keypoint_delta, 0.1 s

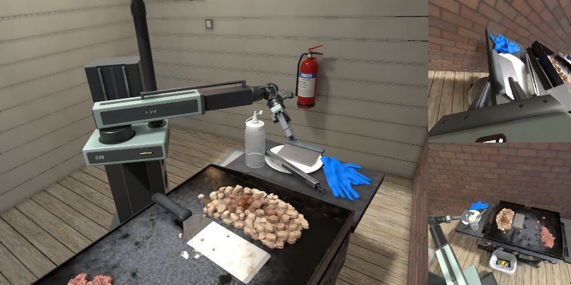R 299 597 1150, 24 54 -81, -49 -66 -58, 47. Camera 598, -3 47 88, 100 6 0

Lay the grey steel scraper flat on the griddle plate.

R501506491489510506487513505
